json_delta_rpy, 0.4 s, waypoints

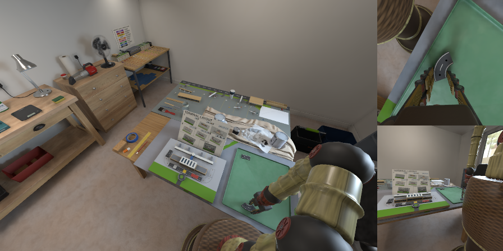R 305 -196 40, -1 1 -100, 96 27 0, 36. Base. Camera 55 197 1048, 67 8 -73, 12 -99 0

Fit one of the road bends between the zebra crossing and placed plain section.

{"arm": {"position": {"x": 10.3, "y": 25.8, "z": 68.4}, "rotation": {"roll": -0.3, "pitch": -0.3, "yaw": -2.5}, "grip": 0.21}, "base": {"forward": 0.2, "left": 0.2, "turn_left": 0.0}}
